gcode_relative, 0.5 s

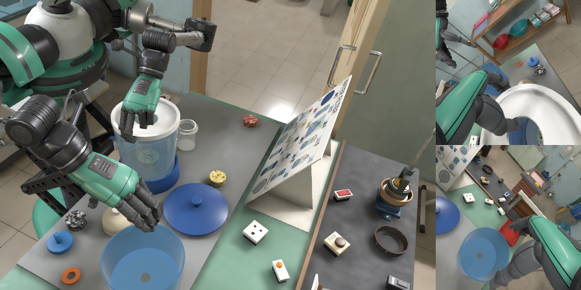R 527 -380 270, 3 1 -100, 97 26 3, 96, tips 15 -12 123, 21 106 124, 4 106 125, -13 107 122, -28 104 102. L 386 -140 222, 1 -5 -100, -13 99 -5, 51, tips 15 -13 124, 23 -79 125, 6 -80 125, -10 -42 56, -22 -42 51. Base. Camera 808 -687 800, -26 70 -67, 90 42 9

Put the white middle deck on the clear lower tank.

T2 G91 G1 X-0.3 Y0.4 Z-11.8 A0.4 B0.0 C0.0 S36.4
